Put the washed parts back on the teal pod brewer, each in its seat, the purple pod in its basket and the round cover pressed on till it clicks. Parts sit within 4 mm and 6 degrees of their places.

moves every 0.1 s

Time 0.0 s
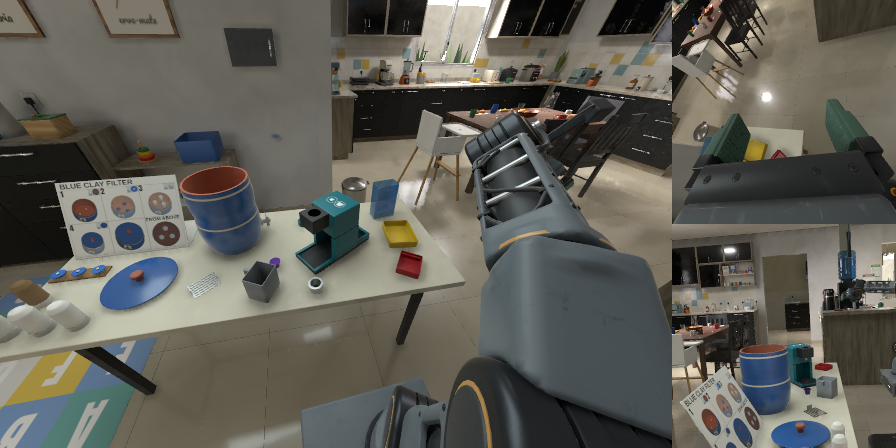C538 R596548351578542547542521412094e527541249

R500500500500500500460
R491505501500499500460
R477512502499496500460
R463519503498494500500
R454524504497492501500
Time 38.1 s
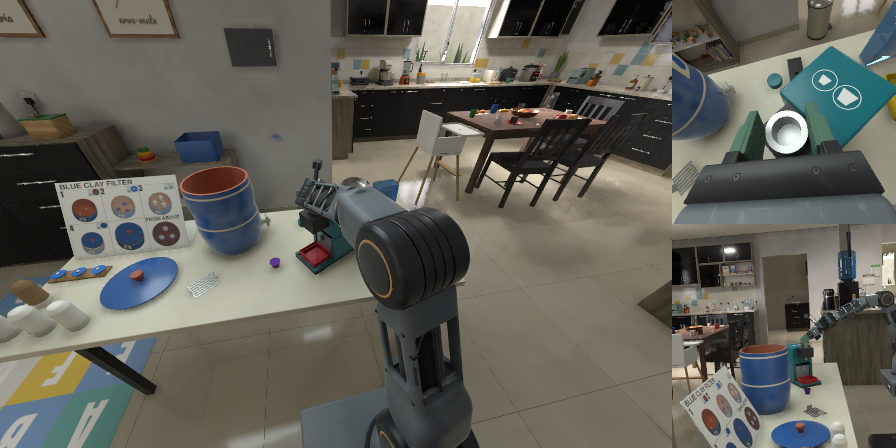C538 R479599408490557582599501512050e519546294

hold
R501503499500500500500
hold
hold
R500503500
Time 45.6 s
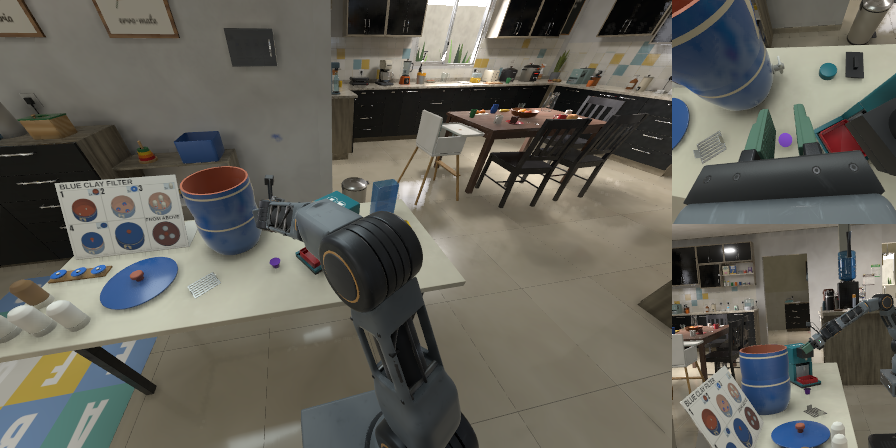C538 R442609397469556577592497540026e508550297

R454530487495489498500
R454530487496489498500
R454530487496489499500
R453529486496490499500
R453530486497490499500
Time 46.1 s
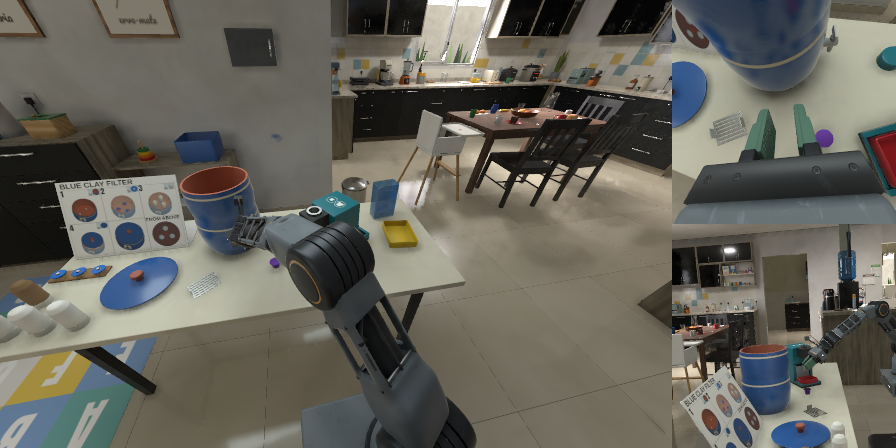C538 R420623391458563566583498555026e495560303

R454530486498490500500
R455530488498490500500
R455531489498490501500
R457532490499491501500
R461533493499493501500
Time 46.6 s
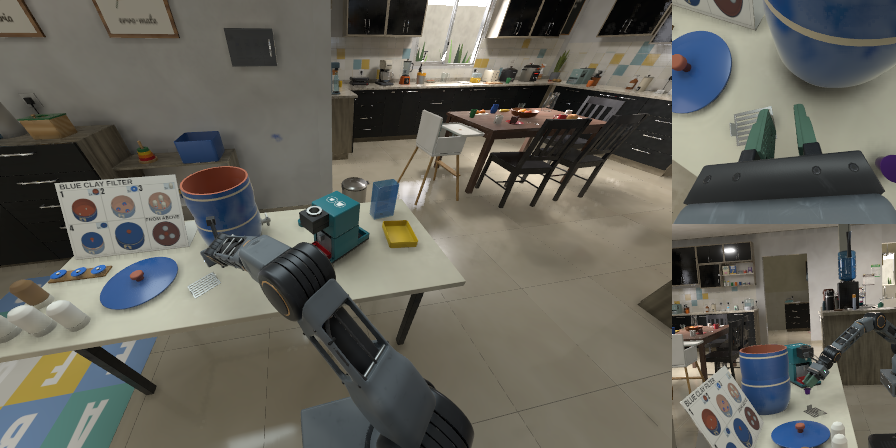C538 R394641383447565554572500570026e482575307

R470531497499495501500
R480527501500496500500
R491514501
R497505500
R500499500500500501500
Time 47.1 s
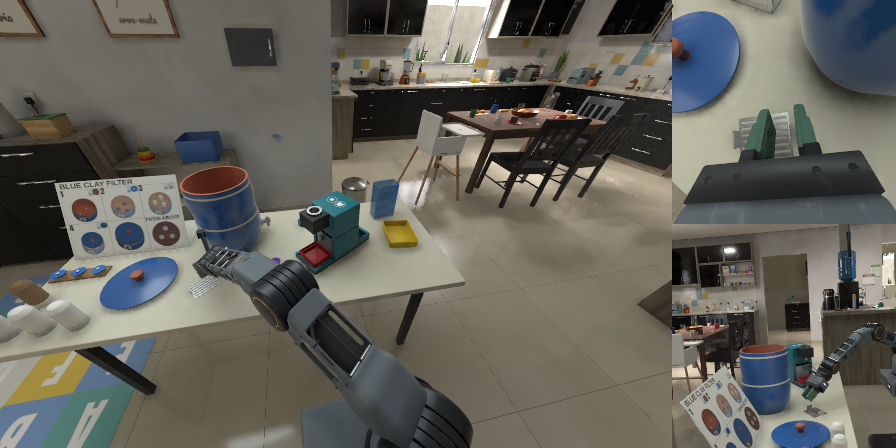C538 R384651382444566551567500574026e476587310

hold
hold
hold
hold
R500509500
R501517500
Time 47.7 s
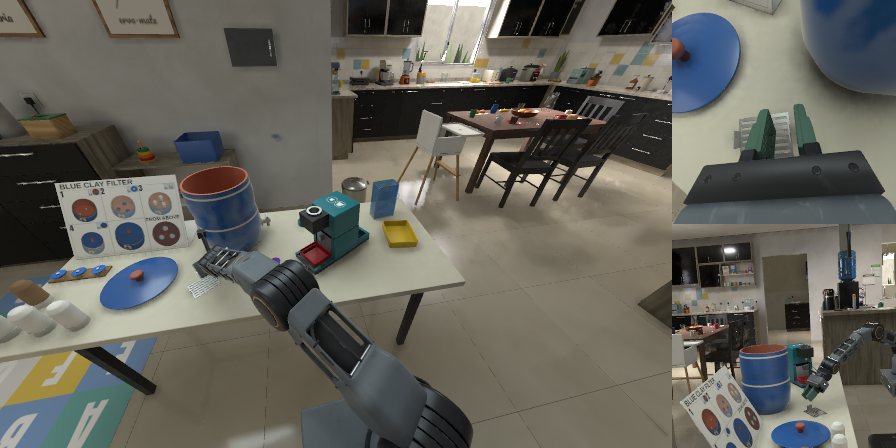C538 R384652382444565551567501574026e475588310

R501522500
R500518500500501500500
R500512500
hold
hold
